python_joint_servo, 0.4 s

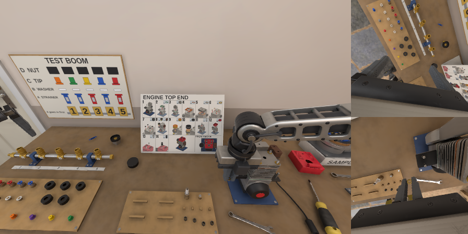R joints 103 59 -118 124 -94 72 75, 356 -230 131, 1 1 -100, -18 -98 -1, 12. L joints 136 75 -119 116 -88 90 -99, 410 362 312, 27 11 -96, 66 -75 10, 110. Torso joints 447. Base. Camera 128 -14 540, 82 -13 -55, -16 -99 0
right.servo_j([1.792, 1.030, -2.058, 2.164, -1.649, 1.253, 1.303])
right.gripper.move(0.012)
left.servo_j([2.371, 1.309, -2.083, 2.031, -1.543, 1.577, -1.731])
left.gripper.move(0.110)
torso.move(0.447)
base.move(0.000, 0.000, 0.000)

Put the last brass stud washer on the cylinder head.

right.servo_j([1.993, 1.180, -2.022, 2.025, -1.458, 1.445, 0.987])
right.gripper.move(0.007)
left.servo_j([2.374, 1.306, -2.080, 2.028, -1.539, 1.582, -1.732])
torso.move(0.445)
